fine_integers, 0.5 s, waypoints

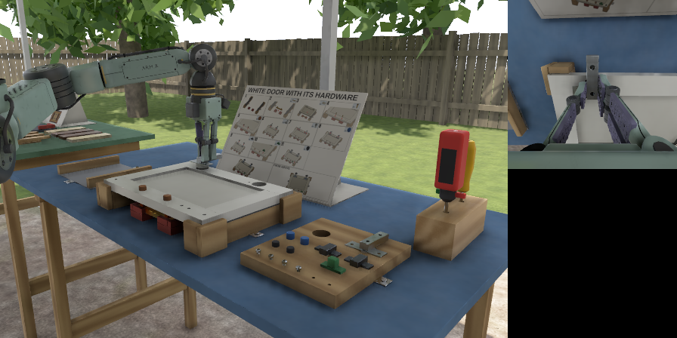R 779 109 106, 0 0 -100, 1 -100 0, 17. Base. Camera 77 -779 360, 68 68 -26, 71 -71 0
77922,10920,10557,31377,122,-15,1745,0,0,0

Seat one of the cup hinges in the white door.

77937,10943,9579,31372,121,-14,900,5,2,0
